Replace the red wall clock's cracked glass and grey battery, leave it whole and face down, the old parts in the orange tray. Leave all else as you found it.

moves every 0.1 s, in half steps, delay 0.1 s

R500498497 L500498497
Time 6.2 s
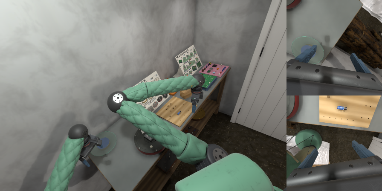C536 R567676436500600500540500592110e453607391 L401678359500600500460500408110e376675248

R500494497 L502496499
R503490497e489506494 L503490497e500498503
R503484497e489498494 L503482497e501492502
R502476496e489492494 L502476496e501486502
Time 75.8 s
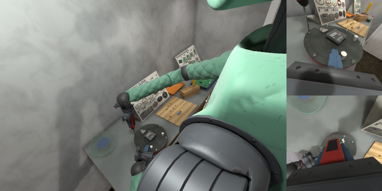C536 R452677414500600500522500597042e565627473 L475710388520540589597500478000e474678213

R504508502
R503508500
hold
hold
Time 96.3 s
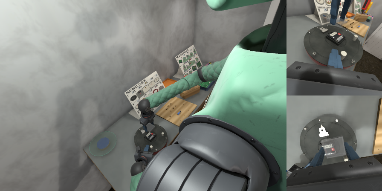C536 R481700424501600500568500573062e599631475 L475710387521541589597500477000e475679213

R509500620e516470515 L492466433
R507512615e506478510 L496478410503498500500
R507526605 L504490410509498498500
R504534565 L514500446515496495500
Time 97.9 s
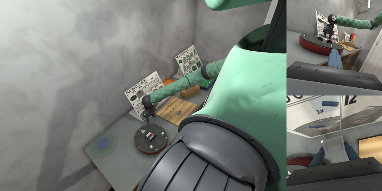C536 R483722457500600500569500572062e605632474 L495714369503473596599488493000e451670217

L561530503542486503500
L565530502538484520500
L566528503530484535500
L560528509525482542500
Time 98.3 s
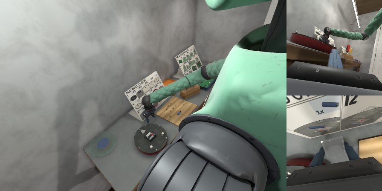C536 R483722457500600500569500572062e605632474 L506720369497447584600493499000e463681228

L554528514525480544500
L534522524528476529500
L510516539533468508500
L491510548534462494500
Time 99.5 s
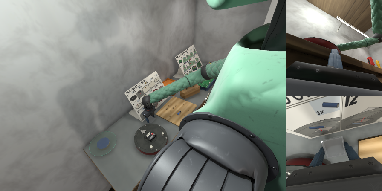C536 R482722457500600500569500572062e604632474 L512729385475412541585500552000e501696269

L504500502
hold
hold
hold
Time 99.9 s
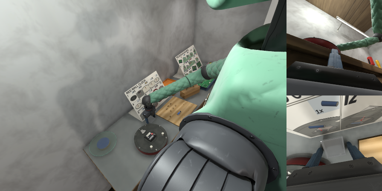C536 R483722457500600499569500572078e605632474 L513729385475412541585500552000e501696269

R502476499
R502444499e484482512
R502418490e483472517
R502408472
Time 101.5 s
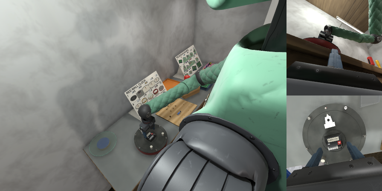C536 R481701407500600500568500573078e592639469 L513729385475412541585500552000e501696269

hold
hold
hold
R502498499
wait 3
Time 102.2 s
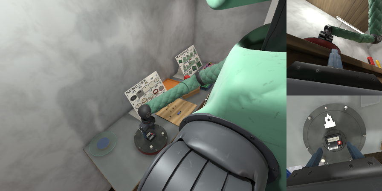C536 R480701407500600500568500573078e591639469 L512729385475412541585500552000e501696269

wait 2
R503520500
R503540500e485510492
R506544500
R504538502
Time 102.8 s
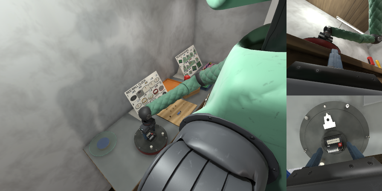C536 R480707407500600500568500573078e591640468 L512729385475412541585500552000e501696269

R504528499
R503518500
R501510502
hold
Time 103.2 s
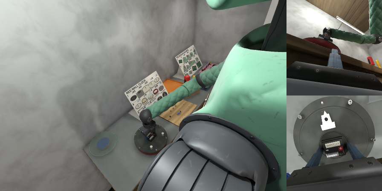C536 R481713407500600500568500573078e592642467 L512729385475412541585500552000e501696269

hold
R503498500500500500460
R503498500500500500460
R503500500500500500460
R503500500501500502460
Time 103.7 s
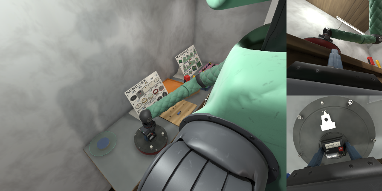C536 R480712407500600500568500573063e592642467 L512729385475412541585500552000e501696269

R503498500501500502490
R503494500500500500490
R503486500500500500490
R503482500
R503484500
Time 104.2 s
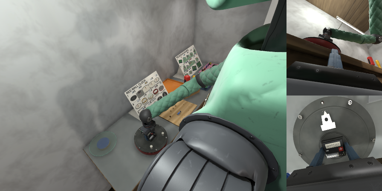C536 R481711407500600500568500573062e592642467 L512729385475412541585500552000e501696269

R503488500
hold
hold
hold
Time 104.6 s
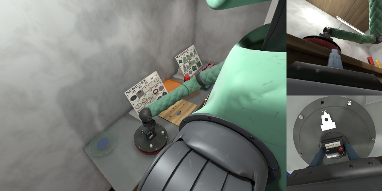C536 R481709407500600500568500573062e592642468 L512729385475412541585500552000e501696269

R504466502
R511436509
R530440535e517464525
R549462563e547456530
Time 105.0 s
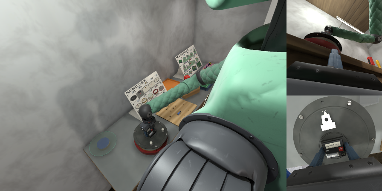C536 R482701409500600500568500573062e593639469 L512729385475412541585500552000e501696269

R559474581e563454527
R564482583500502500500e566454525
R564490583e567456519
R562494584e566456515
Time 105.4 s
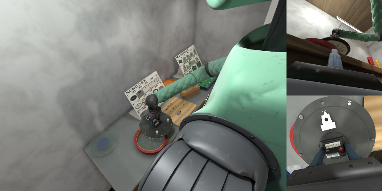C536 R497696429500600500568500573062e614625476 L513729385475412541585500552000e501696269

R561502582e562458510
R562510584e559462507
R565516584e558464503
R562522581500502500500e550470499
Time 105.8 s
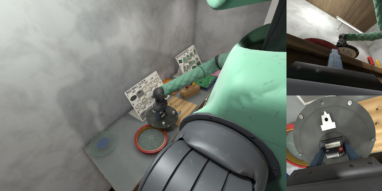C536 R510698447500600500568500573062e631615478 L512729385475412541585500552000e501696269

R561526582e544472499
R558530576e536478498
R548536564
R535540546
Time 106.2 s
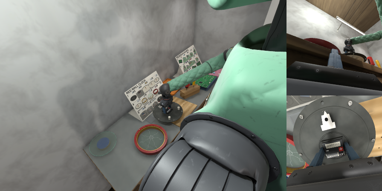C536 R522704462500600499569500572062e641609477 L512729385475412541585500552000e501696269

R521538524
R508530506
R503520500
R502510499
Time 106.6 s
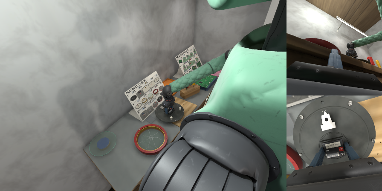C536 R525712466500600500569500572062e643609476 L512729385475412541585500552000e501696269

R503504497
hold
R503498500
hold
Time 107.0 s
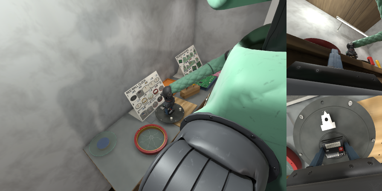C536 R525713466500600500569500572062e643610475 L513729385475412541585500552000e501696269

hold
hold
R503500500500500500516
hold
hold
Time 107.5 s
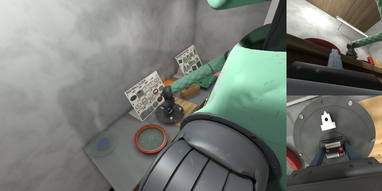C536 R525713466500600500569500572062e643610475 L512729385475412541585500552000e501696269

hold
R502490499
R502460496
R498438483498494501500
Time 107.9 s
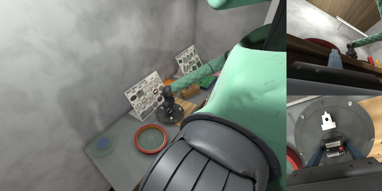C536 R525711466500600500569500572078e643610475 L512729385475412541585500552000e501696269

R489450454500474500500
R481466426500454500465
R478478413500448500500e450522509
R477484406500448500500e443524510
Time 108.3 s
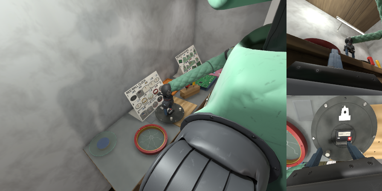C536 R520700452500600500545500589077e640609477 L512729385475412541585500552000e501696269

R476490405500446500500
R477492406500446500500
R477496403500446500500
R477502403500446500500
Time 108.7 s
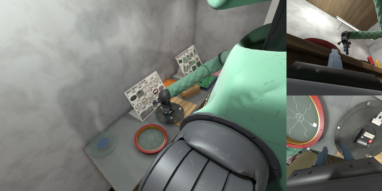C536 R514698431500600500506500600043e629615478 L512729385475412541585500552000e501696269

R476508405498446501500
R475512408498446501500e415538497
R477516406500446500500
R476522405500446500500
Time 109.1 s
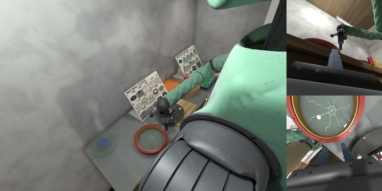C536 R508701410500600500465500594043e613624477 L512729385475412541585500552000e501696269

R477526403500446500500
R479524412500450500500
R483520425500458500500
R487514445500470500500
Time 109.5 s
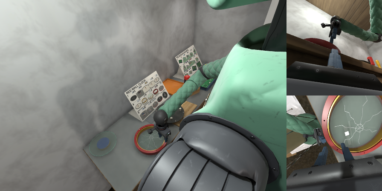C536 R502706391500600500433500574043e596633473 L512729385475412541585500552000e501696269

R495506473498484501500e459506496
hold
hold
R504500499
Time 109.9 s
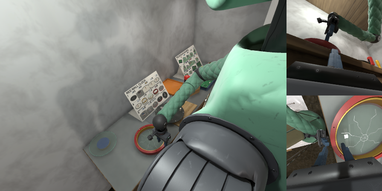C536 R501707388500600500427500569043e593633473 L513729385475412541585500552000e501696269

hold
hold
hold
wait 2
R501528502
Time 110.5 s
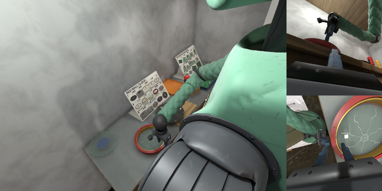C536 R501707387500600500428500569043e593633473 L512729385475412541585500552000e501696269

R501552502
R503550500502500499500
R503534500500500500460
R503518500500500500460
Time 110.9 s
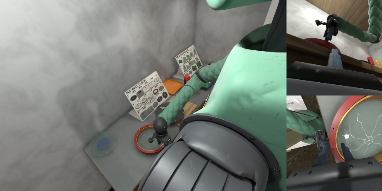C536 R501715388500600500428500569043e593637471 L512729385475412541585500552000e501696269

R504504502501500502460
R503500500501500502473
hold
hold
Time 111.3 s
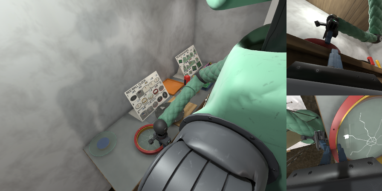C536 R501717388500600500428500569020e593637471 L512729385475412541585500552000e501696269

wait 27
R503500500
hold
hold
hold
hold
hold
hold
hold
hold
hold
hold
hold
hold
hold
hold
hold
hold
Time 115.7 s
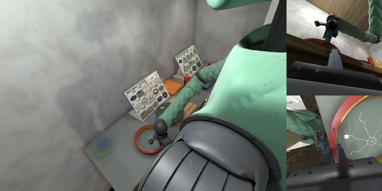C536 R501717388500600500428500569020e593637471 L512729385475412541585500552000e501696269

R506500498
R521500484
R536500469
R544500462
R545500461
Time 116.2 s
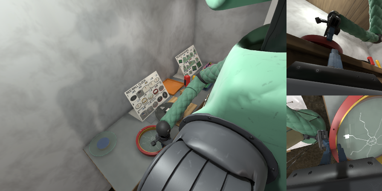C536 R506717383500600501428499569020e595639470 L512729385475412541585500552000e501696269

R545500461e499510493
R544500462
R541500465
R538500467499500498515
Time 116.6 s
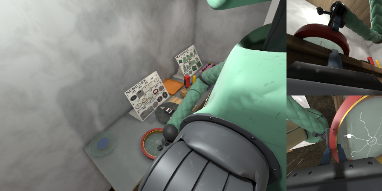C536 R516717374500600501428499569020e599643467 L512729385475412541585500552000e501696269

R523500480499500498511
hold
hold
R501496502
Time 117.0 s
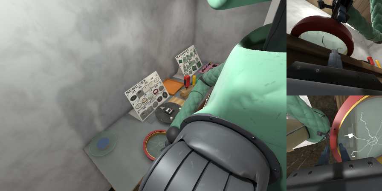C536 R518717371500600500428500569031e599644466 L512729385475412541585500552000e501696269

R501470504497498497500
R499442508493496492500
R493422519484490482500
R487414527476484473500
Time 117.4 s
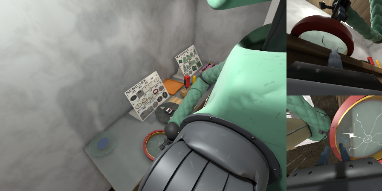C536 R518709373505600496426506567031e598641468 L512729385475412541585500552000e501696269

R487426527479486473500
R491446521484490479500e464462523
R496470511490494488500
hold
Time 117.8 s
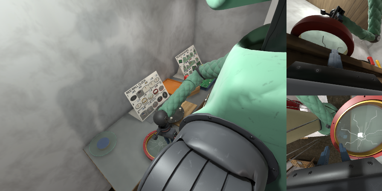C536 R515694378523596483423529557031e593630475 L512729385475412541585500552000e501696269

R506500500
hold
hold
hold
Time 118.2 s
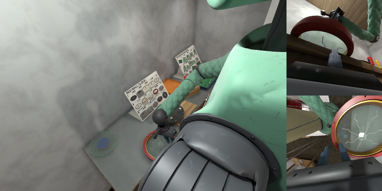C536 R515694378524596483423529557031e593630475 L513729385475412541585500552000e501696269

hold
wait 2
L503484500
L503470500
L502472499
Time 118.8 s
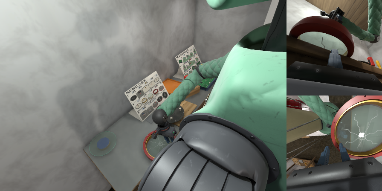C536 R515694378524596483423529557031e593630475 L513725385475412541585500552000e500696267

L502480499
L502484499
L503486500
L503482500
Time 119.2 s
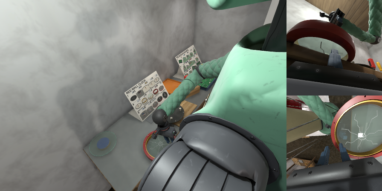C536 R515694378524596483423529557031e593630475 L512721385475412541585500552000e499696264

L503478500
L501476502
L498474501
L498470501
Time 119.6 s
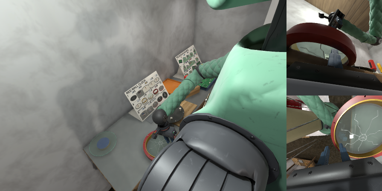C536 R515694378524596483423529557031e593630475 L512716385475412541585500552000e497696261

L498470501
L498472504
L497474503
L498484501
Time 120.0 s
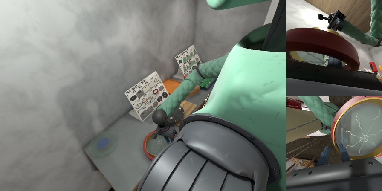C536 R515694378524596483423529557031e593630475 L511710386475412541585500552000e495695258

hold
L503498500
hold
R504504499
R509520495
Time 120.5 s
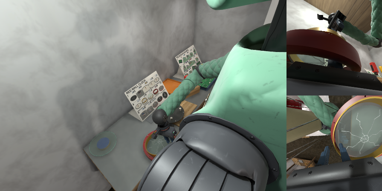C536 R515694378524596483423529557031e593630475 L511709386475412541585500552000e495695258

R511536491502500499500
R511536491
R509528495
R506514498
